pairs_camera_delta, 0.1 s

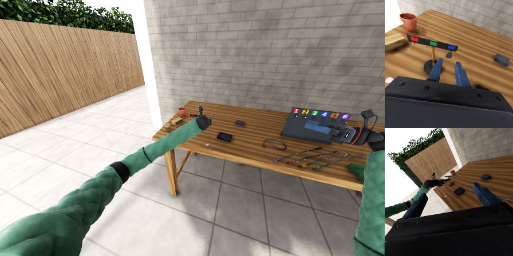R 515 -16 561, -68 -33 66, 72 -12 68, 110. L 82 -55 936, 13 -13 98, 99 8 -12, 30. Camera 565, 0 -84 -54

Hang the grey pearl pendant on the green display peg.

R: position x=+0 y=+0 z=+0 rotation rx=+0.0 ry=+0.0 rz=+0.0 | L: position x=+0 y=-1 z=+1 rotation rx=+0.0 ry=-0.5 rz=-0.2 grip=-4
